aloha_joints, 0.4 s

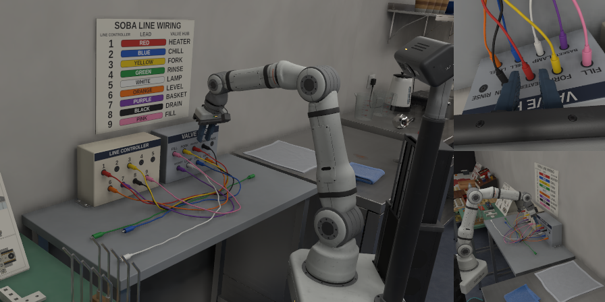R joints 42 14 93 -5 54 13, 472 -396 170, 20 -27 -94, 81 59 0, 23. Torso joints 370. Base. Camera 436 1271 681, -3 -95 -32, -100 0 9
[0.739, 0.241, 1.617, -0.080, 0.950, 0.235, 0.21, 0.370, 0.000, 0.000, 0.000]

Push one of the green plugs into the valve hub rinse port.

[0.810, 0.175, 1.695, -0.183, 0.955, 0.516, 0.21, 0.370, 0.000, 0.000, 0.001]
